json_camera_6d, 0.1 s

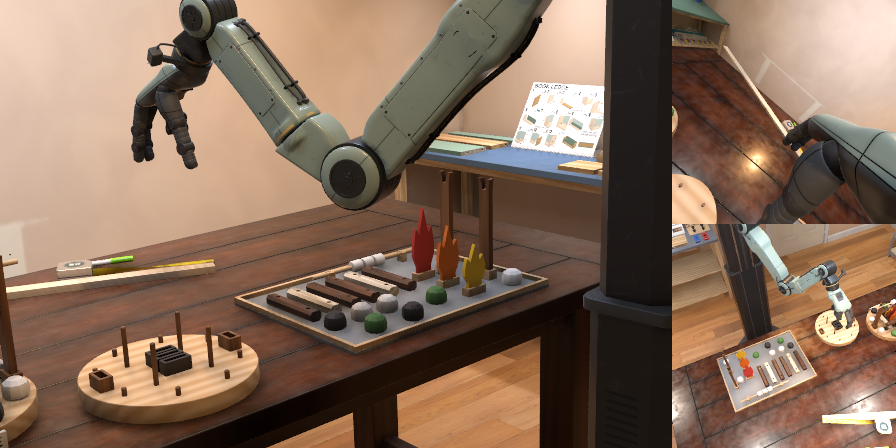R -284 -114 1553, 5 97 25, -70 -14 70, 115, tips 20 -12 148, 30 123 150, 8 125 150, -13 48 80. Base. Camera 1504, -5 -97 -25
{"arm": {"position": [-0.284, -0.114, 1.553], "rotation": [-0.713, 0.206, -0.671, -0.700, -0.144, 0.700], "gripper": 0.115, "thumb": [0.020, -0.012, 0.148], "index": [0.030, 0.123, 0.150], "middle": [0.008, 0.125, 0.150], "ring": [-0.013, 0.048, 0.080]}, "base": [0.000, 0.000, 0.000]}

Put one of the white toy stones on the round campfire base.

{"arm": {"position": [-0.253, -0.100, 1.564], "rotation": [-0.706, 0.208, -0.677, -0.706, -0.142, 0.694], "gripper": 0.100, "thumb": [0.020, -0.003, 0.149], "index": [0.030, 0.112, 0.150], "middle": [0.008, 0.115, 0.150], "ring": [-0.013, 0.048, 0.080]}, "base": [0.000, 0.000, 0.000]}
